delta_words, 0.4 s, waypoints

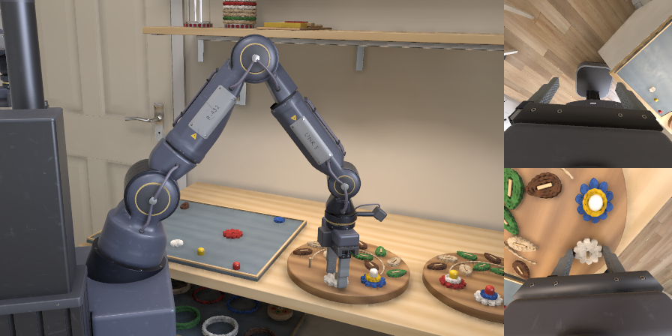R 198 543 1008, 0 100 0, 20 0 -98, 58. L -592 291 1270, 0 100 0, 97 0 23, 110. Base. Camera 582, 0 28 96, 100 -2 0

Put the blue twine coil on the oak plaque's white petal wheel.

R left 14 up 43 away 53 ccw 6 close 16 L right 0 B500500500
